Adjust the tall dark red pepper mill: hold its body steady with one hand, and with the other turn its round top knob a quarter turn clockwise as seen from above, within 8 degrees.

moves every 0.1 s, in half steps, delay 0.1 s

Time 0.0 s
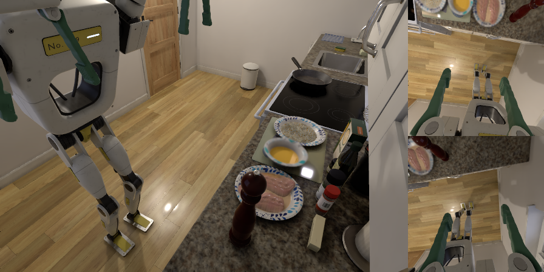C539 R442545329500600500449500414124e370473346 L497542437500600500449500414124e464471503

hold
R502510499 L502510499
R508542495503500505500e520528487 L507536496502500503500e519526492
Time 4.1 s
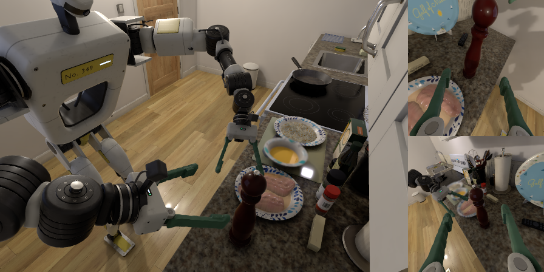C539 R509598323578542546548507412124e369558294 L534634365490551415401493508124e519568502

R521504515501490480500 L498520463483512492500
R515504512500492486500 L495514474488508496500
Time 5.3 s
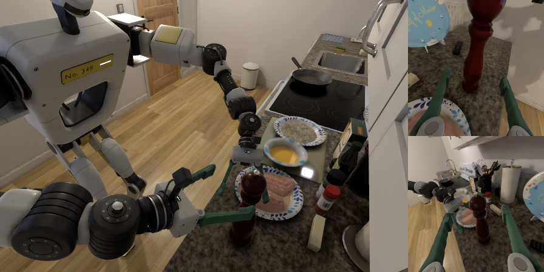C539 R521602329579531552555500416124e381567296 L536643348484543411401500517124e515583485

R543514522e543506518 L499524451
R543514522e541508519 L497524452498500501469
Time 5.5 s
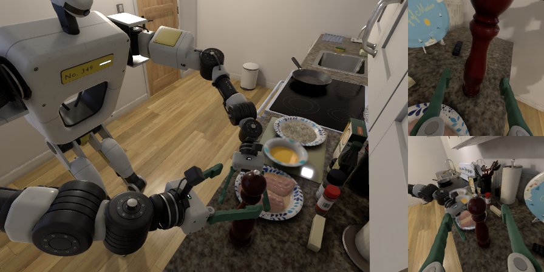C539 R526603331580531552555500416124e385567298 L536645343484543411401500517124e512586479

R541516523e541510519 L494520458
R540514524500502500465e541512519 L497514466
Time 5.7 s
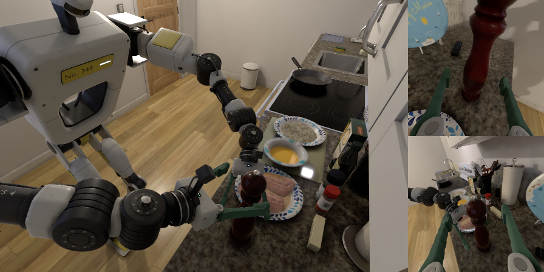C539 R531605334580531552555500416124e390568300 L535648338484542411402499518119e509589472

R533514521e533510517 L496510476
R525508517e526506514 L497506485499498498460
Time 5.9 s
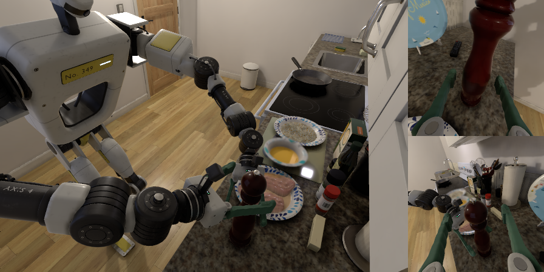C539 R535606336580531552554500416121e394570302 L535649335484542411402499517093e507591468

R518508512e517502511 L498504494502498499460
R513504508 L499500498500500500460
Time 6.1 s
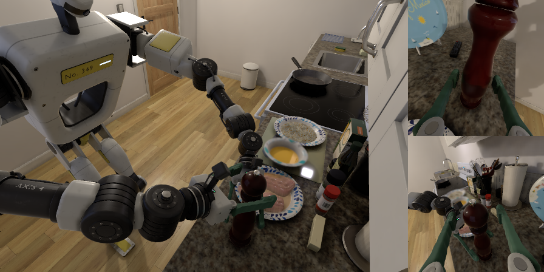C539 R537607338580531551554500416095e397570304 L535650333484542410401499517079e505592466

R505502504 L500500500500500500460
L500500500500500500490
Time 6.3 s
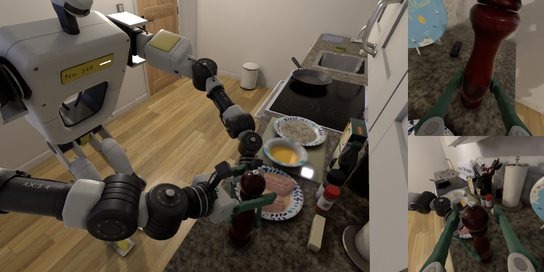C539 R538608339580531551554500416089e399570305 L535650333484542411401499517064e505592465

L500500500500500500490
R500500500500500500460 L500500500500500500490
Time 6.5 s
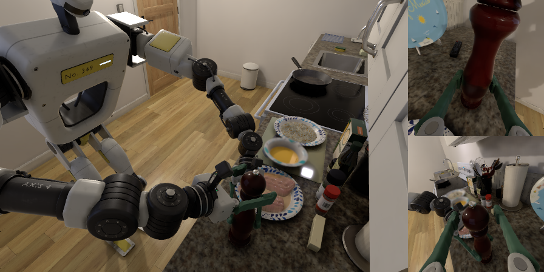C539 R538608339580531551554500416089e399570305 L535650333484542411401499517063e505592465

R502500499500500500460
R500500500500500500460
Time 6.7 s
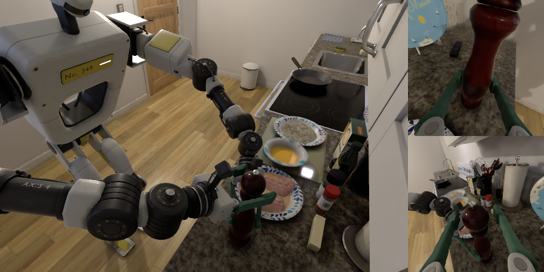C539 R538608339580531551554500416083e399570305 L535650333484542411401499517063e505592465

R500500500500500500460
R500500500500500500460
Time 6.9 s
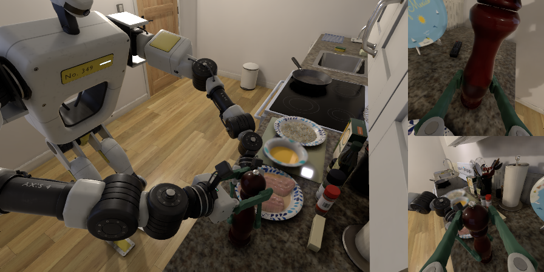C539 R538608339580531551554500416060e399570305 L535650333484542411401499517063e505592465

R502500499500500500490
R500500500500500500490
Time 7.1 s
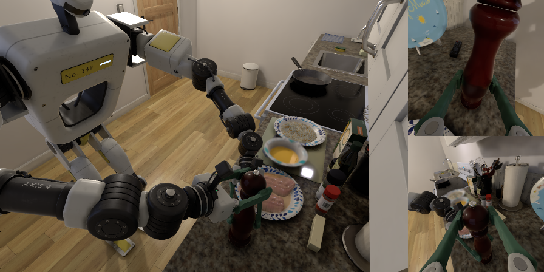C539 R538608339580531551554500416058e399570305 L535650333484542411401499517063e505592465

R500500500500500500490
hold
hold
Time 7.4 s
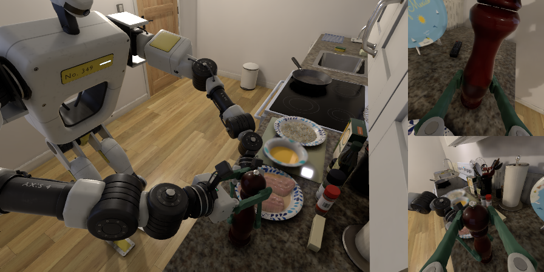C539 R538608339580531551554500416058e399570305 L535650333484542411401499517063e505592465

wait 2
R501500497500508500500
R502500496500518500500
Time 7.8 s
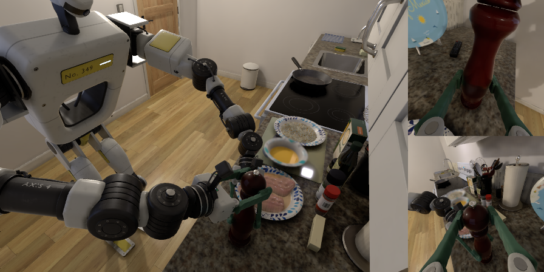C539 R538608339580531551554500416058e399570305 L535650333484542411401499517063e505592465

R502500496500530500500
R503500493500536500500
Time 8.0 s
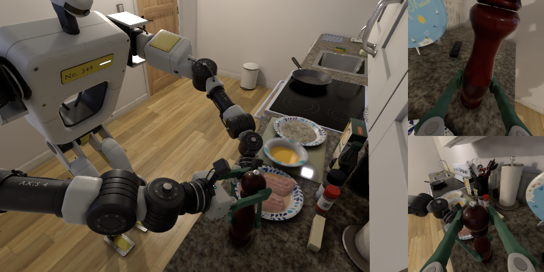C539 R539608339584531544546500411058e397570304 L535650333484542411401499517063e505592465

R501500494500540500500
R503500493502540499500e493496497
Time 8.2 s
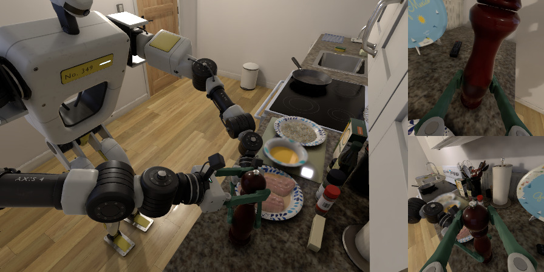C539 R539608338590531532533500406058e395570302 L535650333484542411401499517063e505592465

R501500494502538499500
R502500492500538500500
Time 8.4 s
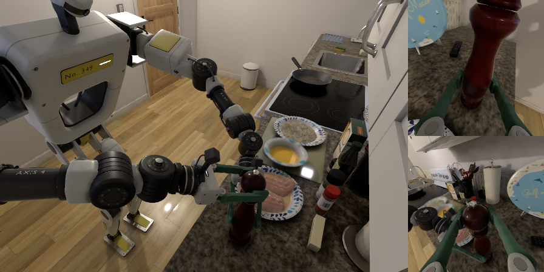C539 R539608338593531518519500402058e394570302 L535650333484542411401499517063e505592465

R501500494500540500500
R501500494500540500500e531496518
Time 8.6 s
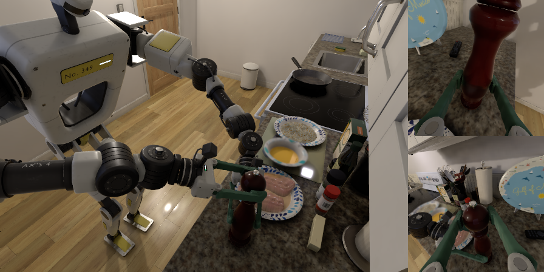C539 R539608337595531505505500400058e395570303 L535650333484542411401499517063e505592465

R501502494500540500500
R500502493502540499500
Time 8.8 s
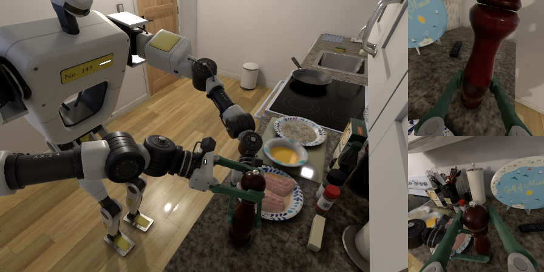C539 R539608337595531491490500401058e398569304 L535650333484542411401499517063e505592465

R500502493502540499500e548504533
R500502493500540500500
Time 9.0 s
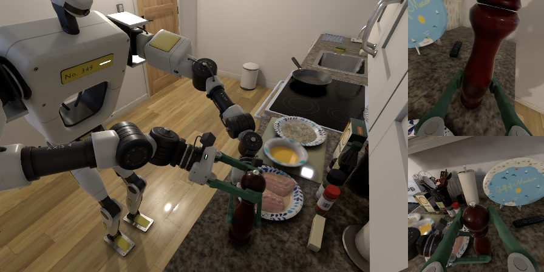C539 R539608336592531477475501403058e402570307 L535650333484542411401499517063e505592465

R501502494500540500500
R499502496500542500500
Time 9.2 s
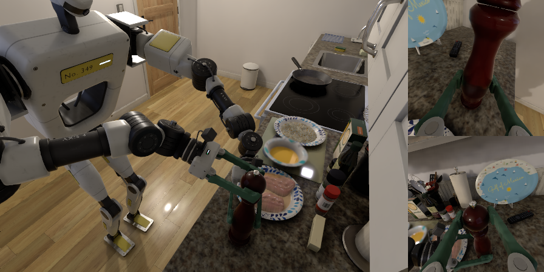C539 R539608335588531464462500408058e408570311 L535650333484542411401499517063e505592465

R498500494500542500500
R498500494502540499500
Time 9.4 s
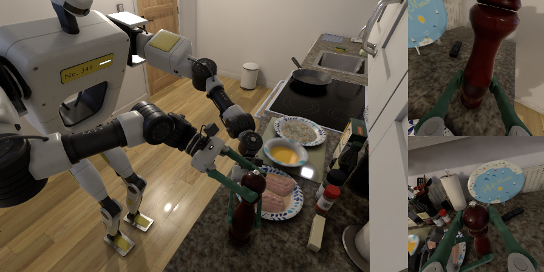C539 R538608335581531451448500414058e415575317 L535650333484542411401499517063e505592465

R498500494502540499500
R497500495502540499500
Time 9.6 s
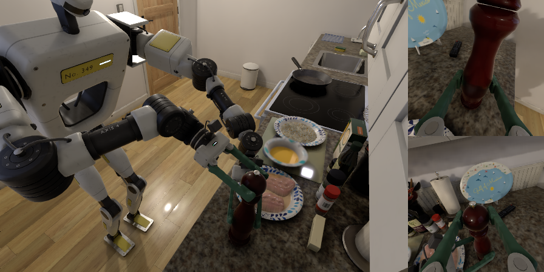C539 R538608334574531440437500423058e421582324 L535650333484542411401499517063e505592465

R496500498502538499500e550540584
R496500498502534499500
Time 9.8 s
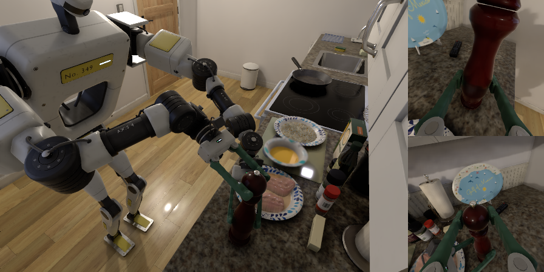C539 R538608334564531430426500433058e427589333 L535650333484542411401499517063e505592465

R497500499502526499500
R499500498502518499500
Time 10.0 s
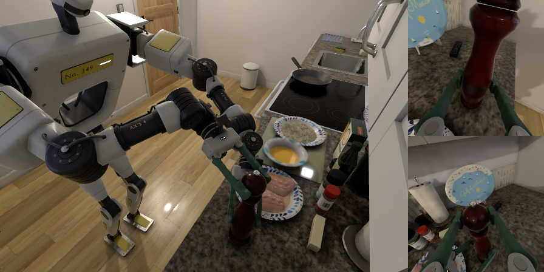C539 R537608334555531423419500442058e431591341 L535650333484542411401499517063e505592465

R499500498502510499500
hold
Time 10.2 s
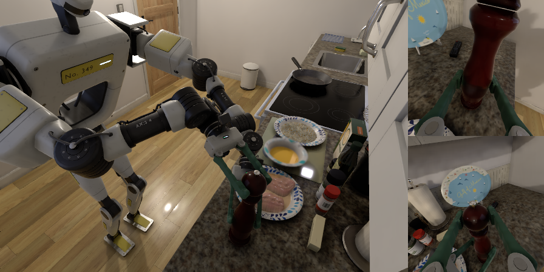C539 R537608333551531420416500446058e434592345 L535650333484542411401499517063e505592465

hold
hold
R500500500502500499526 L499502498500500500521
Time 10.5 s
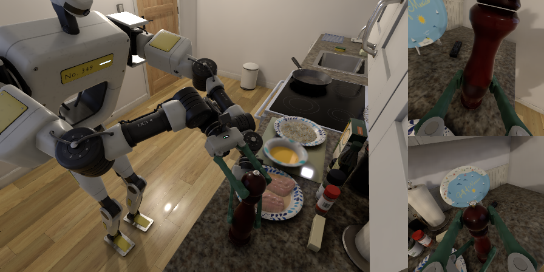C539 R537608333551531420415500447058e434592346 L535650333484542411401499517063e505592465

hold
hold
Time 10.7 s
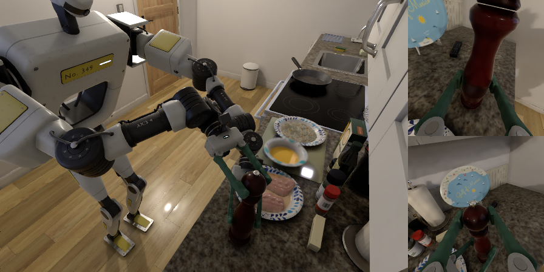C539 R537608333551531420415500447058e434592346 L535650333484542411401499517065e505592465

hold
L500498500
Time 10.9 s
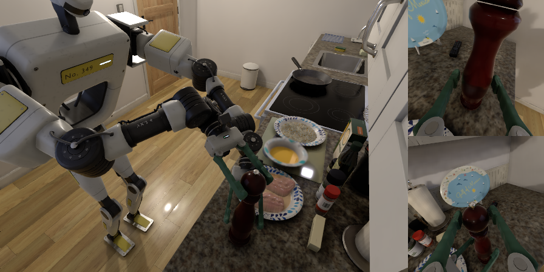C539 R537608333551531420415501447076e434592346 L535650333484542411401499517084e505592465

hold
R497498507500500500540 L503496508499500498540
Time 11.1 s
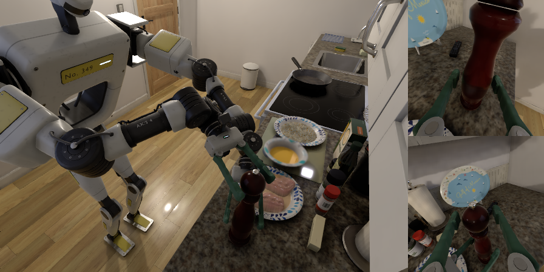C539 R537608333551532420415501447084e434592346 L535650333484542411401499517084e505592465

R489494519 L504490521
R476486540498498501500 L507478543500500500500
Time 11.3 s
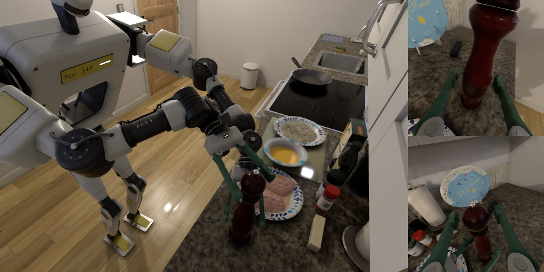C539 R537607334551532420415501447098e434593346 L535650334484542411401500517098e505592466

R464480559498496501500 L512468566e542460575
R454474568499494498500 L514464579e541454585
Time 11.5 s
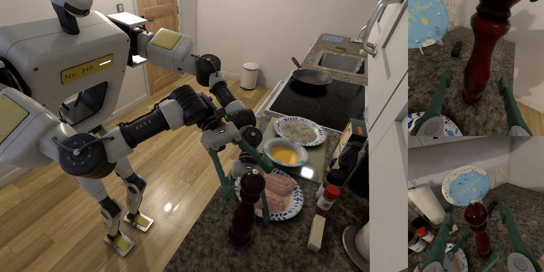C539 R534606339552532420416501446124e434596348 L536647339485542410401500517124e509589471

R448470570499490498500e485570524 L513462582
R448472560499490498500e479558509 L512464573
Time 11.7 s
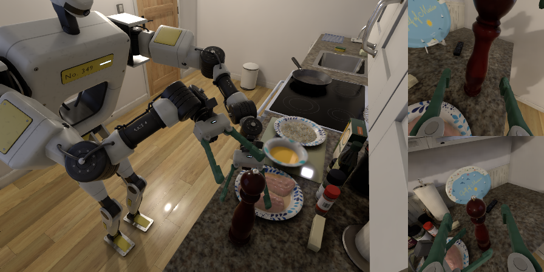C539 R529603347554531422418501443124e433604351 L537643348485542410401500516124e513584480

R451478549498490501500e480542494 L510470563
R461486535498490501500e480526484 L507480548
